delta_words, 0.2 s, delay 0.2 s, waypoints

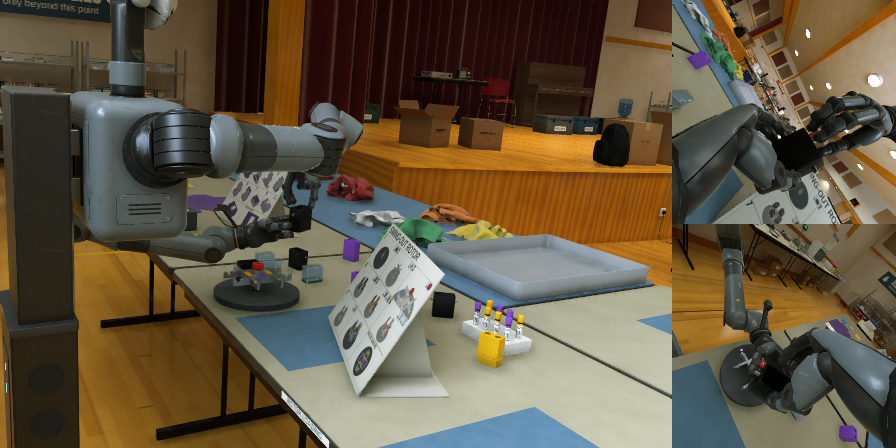R -66 327 1644, 0 100 1, -86 -1 52, 45, tips 17 16 124, 26 78 124, 6 78 124, -13 40 67. L -79 389 1653, 83 -26 -49, -51 0 -86, 52, tips 16 -13 123, 27 -81 125, 6 -81 125, -14 -43 57. Base. Camera 1425, 2 23 97, 100 -8 0

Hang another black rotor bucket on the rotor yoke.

R down 20 tipnear 1 close 1t500501499i500500500m500500500r500500499 L down 1 away 1 tipaway 0 close 15t504464491i498519497m500517496r500500500 B500500500
